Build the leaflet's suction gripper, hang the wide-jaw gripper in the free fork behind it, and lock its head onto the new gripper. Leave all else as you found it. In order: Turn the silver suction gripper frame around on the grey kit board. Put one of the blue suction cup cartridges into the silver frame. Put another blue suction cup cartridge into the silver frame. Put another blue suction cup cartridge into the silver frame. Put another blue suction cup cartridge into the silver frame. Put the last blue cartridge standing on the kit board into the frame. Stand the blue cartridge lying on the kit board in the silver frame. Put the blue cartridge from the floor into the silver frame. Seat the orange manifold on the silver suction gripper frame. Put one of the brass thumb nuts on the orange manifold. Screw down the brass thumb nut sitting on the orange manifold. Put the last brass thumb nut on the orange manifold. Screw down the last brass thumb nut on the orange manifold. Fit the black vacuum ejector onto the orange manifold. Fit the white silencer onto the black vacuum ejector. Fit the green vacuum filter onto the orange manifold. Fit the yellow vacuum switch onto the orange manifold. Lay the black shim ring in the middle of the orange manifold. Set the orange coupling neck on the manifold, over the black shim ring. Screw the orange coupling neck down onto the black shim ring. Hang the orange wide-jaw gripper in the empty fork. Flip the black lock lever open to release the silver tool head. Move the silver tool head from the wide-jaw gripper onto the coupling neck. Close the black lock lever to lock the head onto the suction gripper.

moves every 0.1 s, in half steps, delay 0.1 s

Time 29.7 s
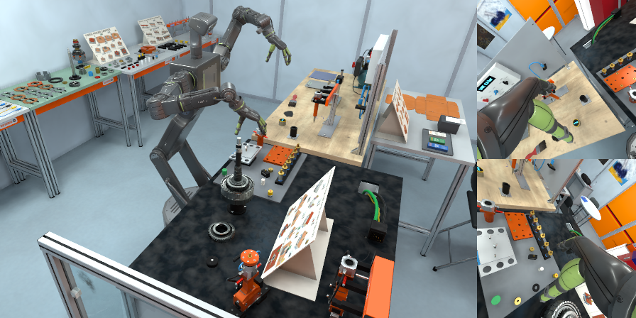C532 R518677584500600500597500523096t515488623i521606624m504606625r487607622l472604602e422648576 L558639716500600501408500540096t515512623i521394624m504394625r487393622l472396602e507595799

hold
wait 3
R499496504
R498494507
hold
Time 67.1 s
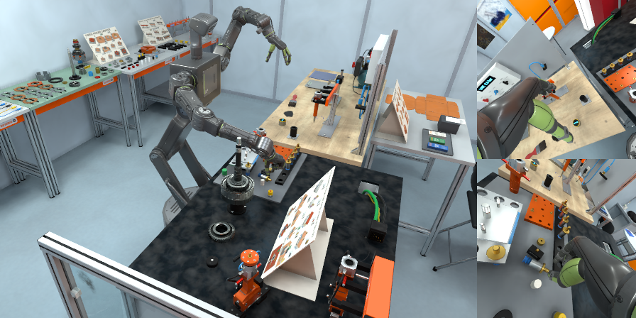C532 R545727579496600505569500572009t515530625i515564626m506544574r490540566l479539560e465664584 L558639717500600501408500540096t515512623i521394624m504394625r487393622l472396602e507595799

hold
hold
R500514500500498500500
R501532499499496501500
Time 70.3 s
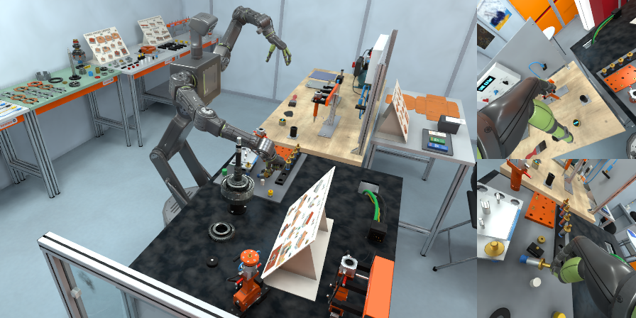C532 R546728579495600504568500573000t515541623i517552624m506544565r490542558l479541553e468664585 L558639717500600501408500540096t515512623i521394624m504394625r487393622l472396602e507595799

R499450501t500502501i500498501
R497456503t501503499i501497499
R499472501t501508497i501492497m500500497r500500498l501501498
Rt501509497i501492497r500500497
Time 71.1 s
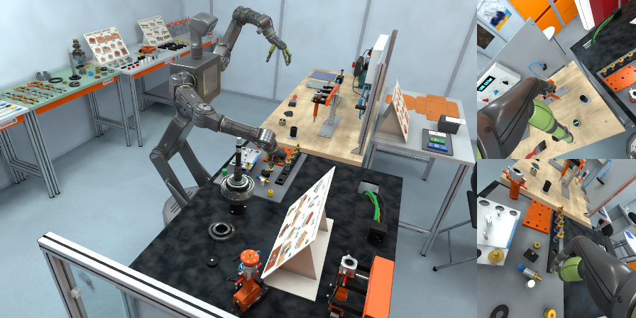C532 R546718578495600504568500573000t514542624i516553626m506543570r490540562l479540556e466660584 L558639716500600501408500540096t515512623i521394624m504394625r487393622l472396602e507595799

R493524490506502506500t501489500i499510500m500500505r500500502l500499503
R493528487506504506500t501488500i499511500r500501503
R493528487506504506500t500491500r500500502l500500502
R494524489506504506500i499504500r500500502l500500501
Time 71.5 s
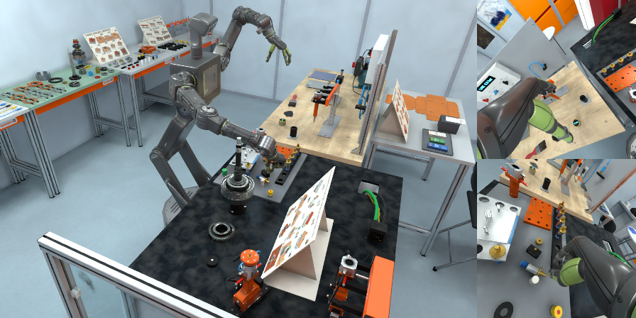C532 R545724576491599509570500572006t515532624i516562625m506543574r490541565l479539559e469663586 L558639716500600501408500540096t515512623i521394624m504394625r487393622l472396602e507595799

R497516494
hold
R496498501
Rt500501500
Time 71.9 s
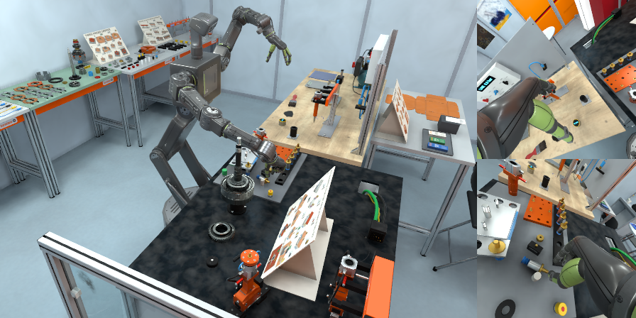C532 R545727574489599511571500571009t515529624i515564625m506543574r490540566l478539559e474666589 L558639716500600501408500540096t515512623i521394624m504394625r487393622l472396602e507595799

hold
hold
R497516500
R494534500
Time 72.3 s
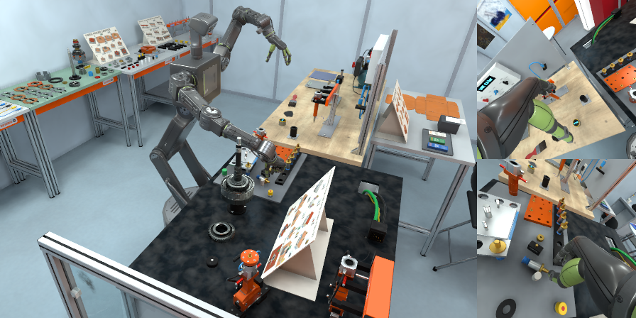C532 R544727574489599511571500571008t515530624i515564625m506543574r490540566l478539559e473666589 L558639717500600501408500540096t515512623i521394624m504394625r487393622l472396602e507595799

R496538501
R499532501
R497526503
R496524504
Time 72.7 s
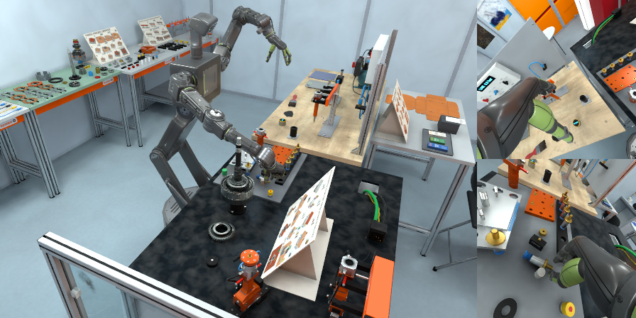C532 R544735574489599511571500571008t515530624i515564625m506543574r490540566l478539559e477670592 L558639716500600501408500540096t515512623i521394624m504394625r487393622l472396602e507595799

R497514503
hold
hold
hold
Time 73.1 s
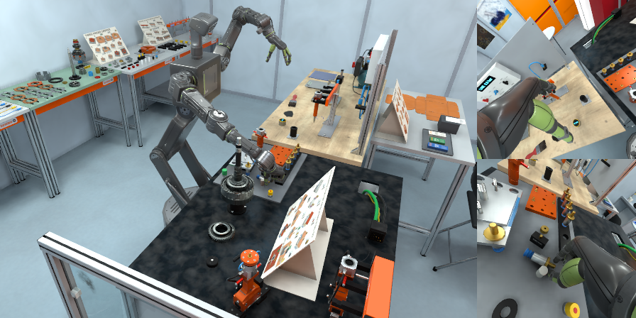C532 R544738574489599511571500571008t515530624i515564625m506543574r490540566l478539559e480672595 L558639717500600501408500540096t515512623i521394624m504394625r487393622l472396602e507595799

hold
hold
hold
R496496504
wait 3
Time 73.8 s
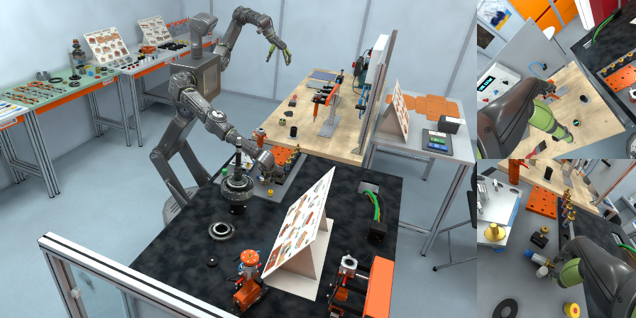C532 R544738574489599511571500571008t515530624i515564625m506543574r490540566l478539559e479672594 L558639717500600501408500540096t515512623i521394624m504394625r487393622l472396602e507595799

hold
R497500503
R497502503
R497504503
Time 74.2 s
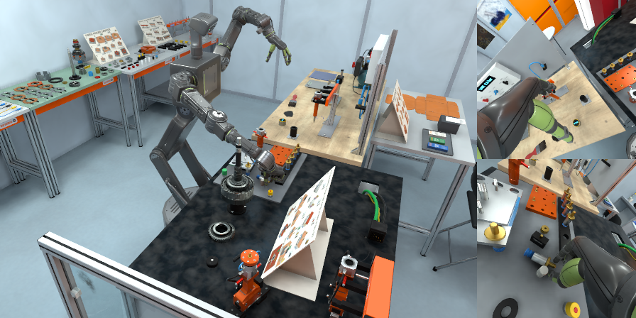C532 R544739574489599511571500571008t515530624i515564625m506543574r490540566l478539559e479672595 L558639717500600501408500540096t515512623i521394624m504394625r487393622l472396602e507595799

R497504503
R497504506
R496504504e514506514
hold
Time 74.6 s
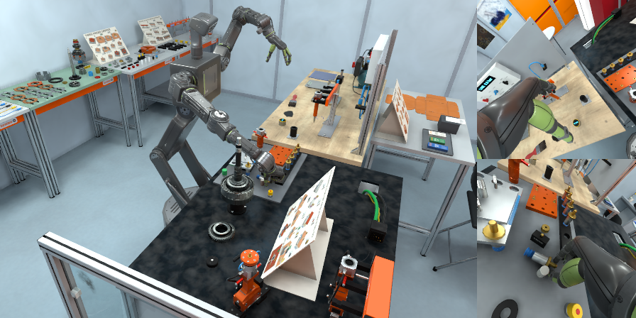C532 R544740574489599511571500571008t515530624i515564625m506543574r490540566l478539559e481673597 L558639717500600501408500540096t515512623i521394624m504394625r487393622l472396602e507595799

R497496503
Rt500505499i501495499m500500499r500500499l501500499
Rt500507498i501493498m500500497r500500497l501500497
hold
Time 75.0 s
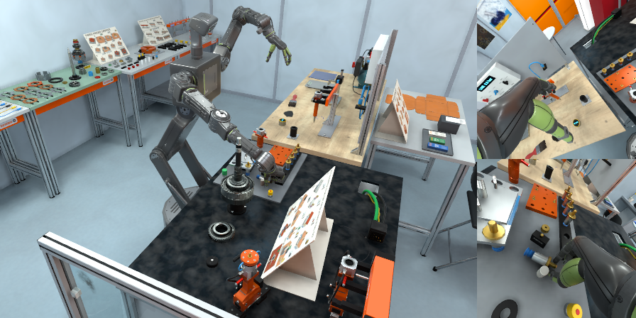C532 R544740574489599511571500571004t515533624i516561625m506543574r490540565l479539559e483673598 L558639717500600501408500540096t515512623i521394624m504394625r487393622l472396602e507595799

Rm500500497r500500497l501500497
Rm500500497r500500497l500500498
R496494501t501504499i501496499m500500497l500500498e493498493
R496488501t501503499i501497499m500500497r500500497l500501498
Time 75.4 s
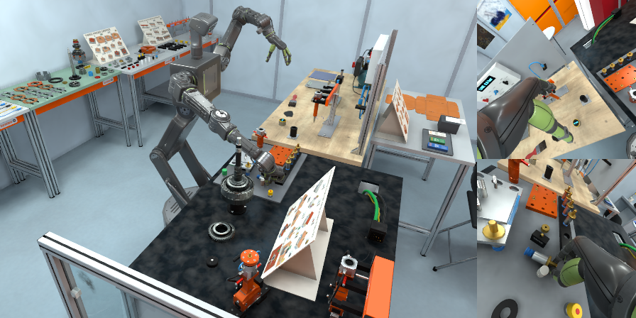C532 R544740574489599511571500571000t515537622i516557623m506544570r490540562l479539556e483673598 L558639717500600501408500540096t515512623i521394624m504394625r487393622l472396602e507595799

R493484501t500500501i500500501m500500497l501501498
R490486504500502500500t500496502i499504502m500500497r500501498l500501499
R487492504500504500500m500500499
Rt500497501m500500501r500501501l500500501
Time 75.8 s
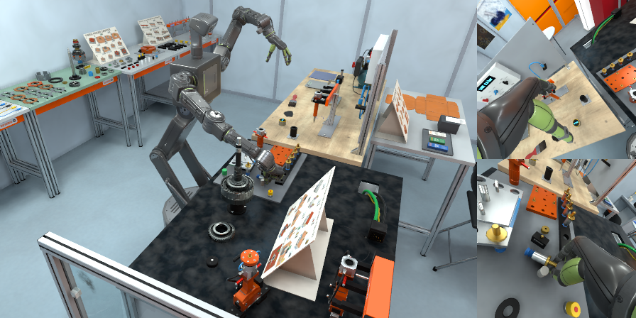C532 R543738574489599511571501570000t516536623i516558624m507544566r490541559l479540553e477672592 L558639717500600501408500540096t515512623i521394624m504394625r487393622l472396602e507595799

R497496503t500498500i500502500m500500502l500500502
Rt500498500m500500503r500500502
Rt500498500i500502500m500500503r500500502l500500502
Rt500496501i499503501m500500505r500499505l500499504
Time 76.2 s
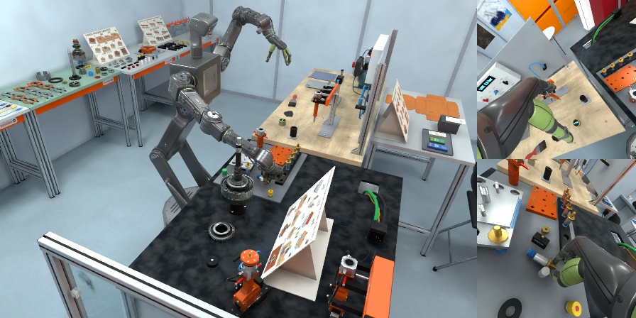C532 R543738574489599511572500570003t515534624i516560625m507544568r490541560l478540555e474671591 L558639716500600501408500540096t515512623i521394624m504394625r487393622l472396602e507595799

Rt500503501i500498501m500500505r500499505l501499504
hold
Rt500506500i501494500
Rt499506500i500494500
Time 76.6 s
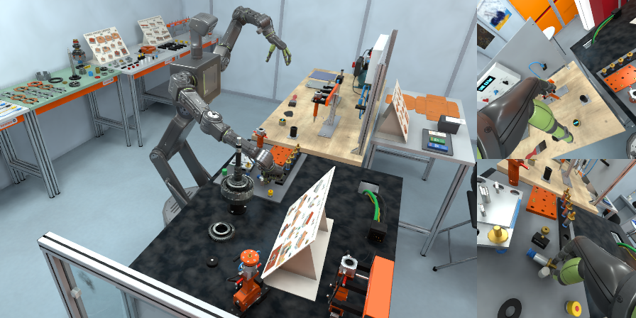C532 R543738574489599511572500570001t515535625i516559626m507544574r490540566l479539559e474671591 L558639717500600501408500540096t515512623i521394624m504394625r487393622l472396602e507595799

Rt500502499i500498499
Rt501505498i501494498
Rt501510496i502489495m500500497r500500497l500500498
Rt501513495i502486495
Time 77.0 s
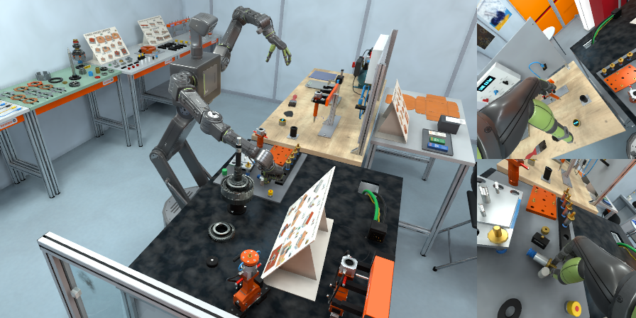C532 R543738574489599511572500570000t516537624i516558626m507544574r490540566l479539559e474671591 L558639717500600501408500540096t515512623i521394624m504394625r487393622l472396602e507595799

Rm500500497r500500497l501500497
Rm500500497r500500497
Rm500500497l501500498
Rm500500497r500500497l500500498
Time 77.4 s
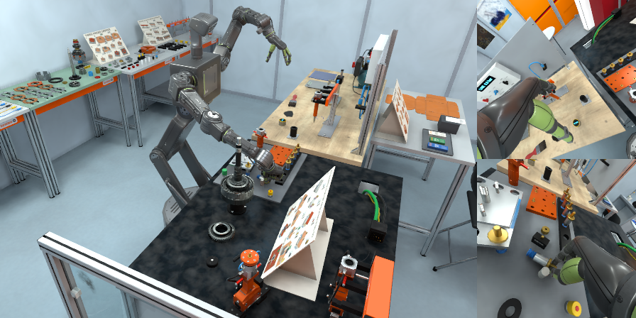C532 R543738574489599511572500570000t516538624i516557625m507544570r491540562l480539556e474671591 L558639717500600501408500540096t515512623i521394624m504394625r487393622l472396602e507595799

hold
R497496503497500497500m500500497r499500497l500500498
R496492504494500494500
R494488508489500491500m500500497r500501498l500501498
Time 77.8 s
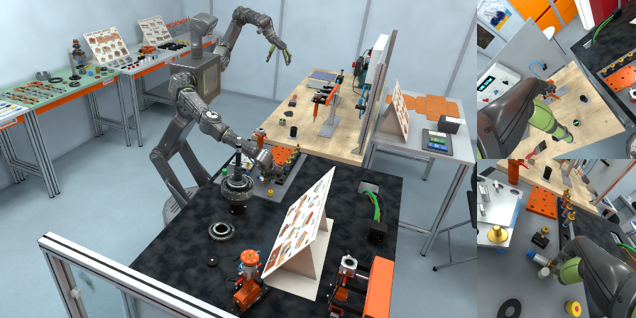C532 R543738574490599510572501570000t516538624i516557625m507544566r490540559l479539554e473671590 L558639717500600501408500540096t515512623i521394624m504394625r487393622l472396602e507595799

R494484511485500487500
R491480514480500483500m500501498r500501499
R488476514476500481500
R487476518473498478500t501512496m500501498r499501499l500501499
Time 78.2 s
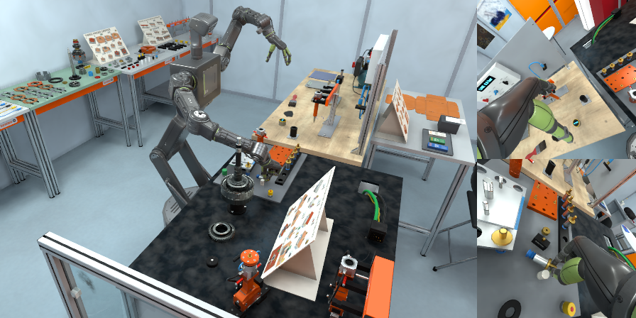C532 R542734576500600497572502569000t515538624i516557625m507545564r490541557l479540552e460667582 L558639716500600501408500540096t515512623i521394624m504394625r487393622l472396602e507595799

R486476522473496476500
R484480524473494476500
R483480522473492476500r500502499l500501499
R481482524475490477500
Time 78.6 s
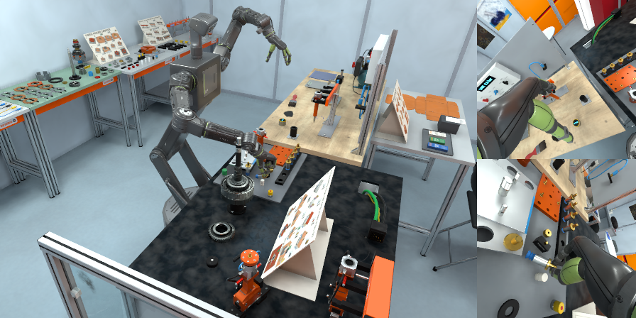C532 R540730579518596476571505571000t515538624i516557625m507545562r490542556l478541551e446663577 L558639716500600501408500540096t515512623i521394624m504394625r487393622l472396602e507595799

R480486522475492477500
R480488522473492476500
R477490522475492474500
R476492524475492474500
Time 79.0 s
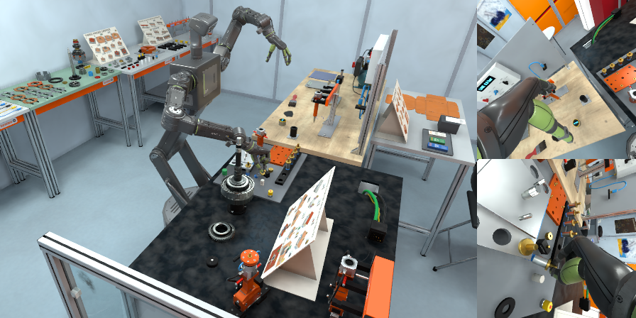C532 R537726583536584460567507574000t515538624i516557625m507545562r490543556l478542551e435660575 L558639716500600501408500540096t515512623i521394624m504394625r487393622l472396602e507595799

R474496522475492474500
R476496521476492473500
R477498519476492473500
R479500518479492476500
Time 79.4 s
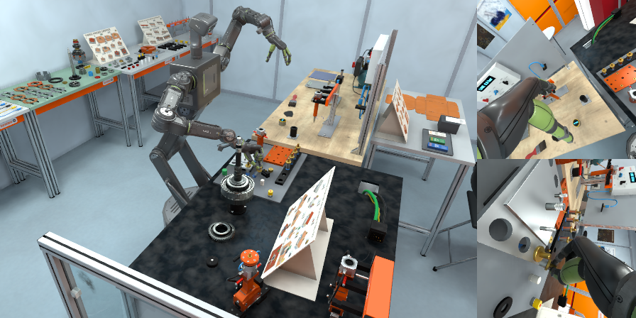C532 R533725587551570450565507576000t515538624i516557625m507545562r490543556l478542551e425662576 L558639716500600501408500540096t515512623i521394624m504394625r487393622l472396602e507595799

R481502515482494479500
R486502511485496484500
R489502508489496489500
R493502504
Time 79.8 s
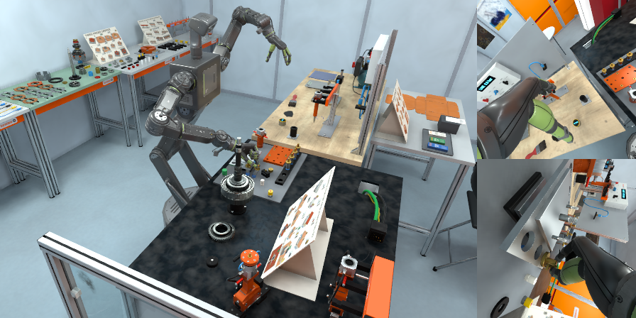C532 R529725590564553444562508578000t514538624i516557625m507545562r490543556l478542551e418667577 L558639717500600501408500540096t515512623i521394624m504394625r487393622l472396602e507595798

R496500501497500497500
hold
hold
R500500500
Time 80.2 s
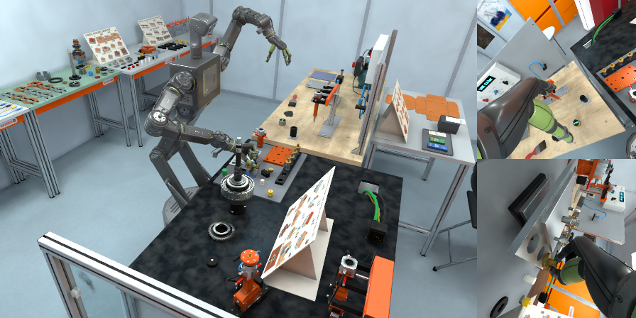C532 R529725590565550443562508578000t514538624i516557625m507545562r490543556l478542551e416668578 L558639716500600501408500540096t515512623i521394624m504394625r487393622l472396602e507595798

Rt503512496
hold
hold
R504490496499498499500
R509480489497496497500
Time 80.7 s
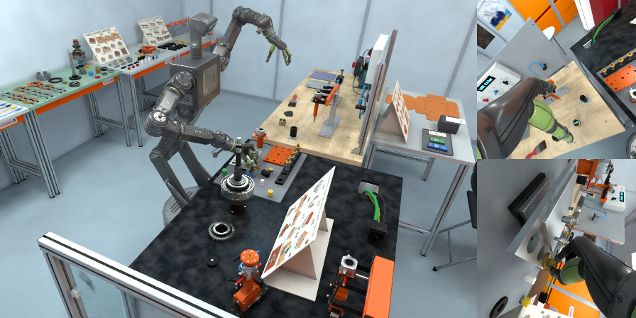C532 R529725590565550443562508578000t514538624i516557625m507545562r490543556l478542551e416668578 L558639717500600501408500540096t515512623i521394624m504394625r487393622l472396602e507595798

R506476483496492493500
R499480479494490489500
R493484479493490487500
R489488480493490490500
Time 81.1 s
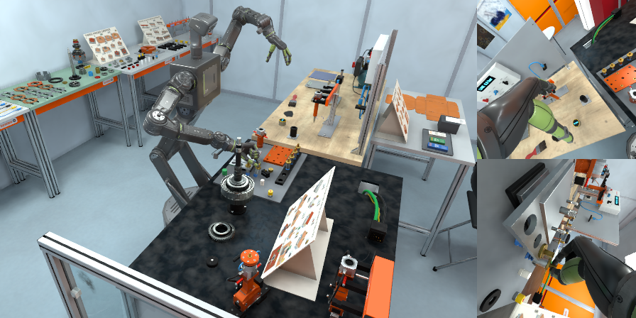C532 R530722587569546445559507581000t515538624i516557625m507545562r490543556l478542551e415667578 L558639716500600501408500540096t515512623i521394624m504394625r487393622l472396602e507595798

R490492484493490490500
R492492486493490490500
R489498486494490491500
R485500484494490491500
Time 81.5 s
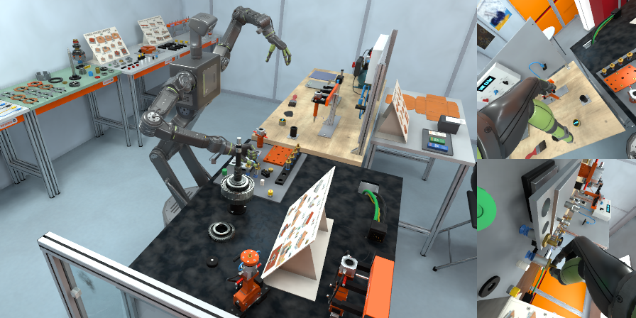C532 R528720583578537449552507585000t515538624i516557625m507545562r490543556l478542551e410670580 L558639716500600501408500540096t515512623i521394624m504394625r487393622l472396602e507595798

R480502480493492490500e466548525
R479502478493492490500e469548528
R479506478493492490500e476544527
R482508481494492489500
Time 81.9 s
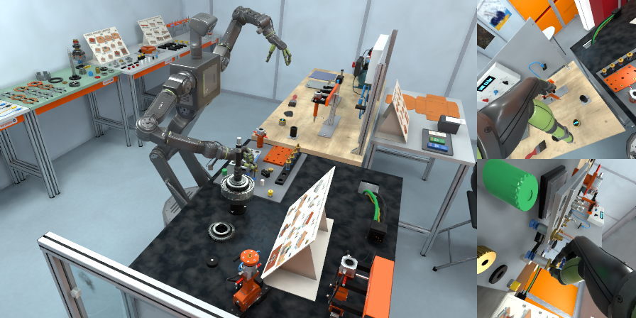C532 R525721579583530453547508588000t515538624i516557625m507545562r490543556l478542551e403678585 L558639716500600501408500540096t515512623i521394624m504394625r487393622l472396602e507595798

R489516489
R494518497
R499514501
R500512503
